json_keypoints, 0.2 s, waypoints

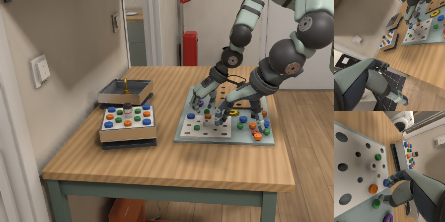R 533 -42 55, 9 -32 -94, 87 48 -8, 30, tips 13 18 104, 20 61 105, 6 61 105, -9 34 55. L 415 339 182, 1 0 -100, -90 44 -1, 81, tips 13 10 103, 18 -89 104, 3 -89 105, -11 -90 102. Base. Camera 439 1123 563, 17 -90 -40, -98 -16 -5
{"right": {"points": [522.8, -3.8, 168.7, 511.2, -54.1, 57.4, 555.2, -30.1, 53.4], "thumb": [12.5, 17.7, 104.2], "index": [20.1, 60.6, 105.1], "middle": [5.5, 60.6, 105.0], "ring": [-8.7, 34.0, 55.5]}, "left": {"points": [414.0, 339.6, 302.2, 369.6, 361.8, 181.9, 459.7, 317.0, 182.5], "thumb": [12.6, 10.3, 103.3], "index": [17.8, -89.0, 104.3], "middle": [3.3, -89.5, 105.3], "ring": [-10.6, -90.1, 102.1]}, "base": [0.0, 0.0, 0.000]}

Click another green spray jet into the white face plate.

{"right": {"points": [521.5, -4.6, 165.2, 506.8, -59.2, 56.4, 554.0, -41.7, 52.9], "thumb": [12.6, 17.5, 104.3], "index": [20.0, 60.4, 105.1], "ring": [-8.7, 34.0, 56.0]}, "left": {"points": [414.0, 339.9, 302.1, 369.6, 362.0, 181.8, 459.7, 317.3, 182.4]}, "base": [0.0, 0.1, 0.000]}
